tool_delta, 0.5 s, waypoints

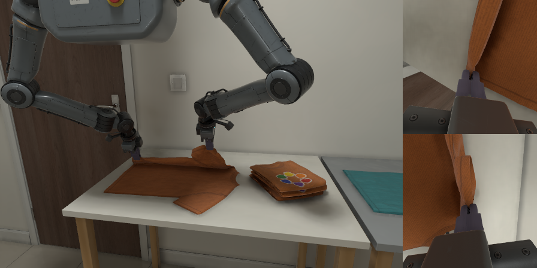R 28 343 1055, 8 88 46, 15 -47 87, 3. L -305 415 1145, 7 89 46, -14 46 -87, 4. Base. Camera 467, -1 26 96, 100 2 0

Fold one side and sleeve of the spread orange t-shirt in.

R501488499497500500501 L500505499504500500498 B500500500
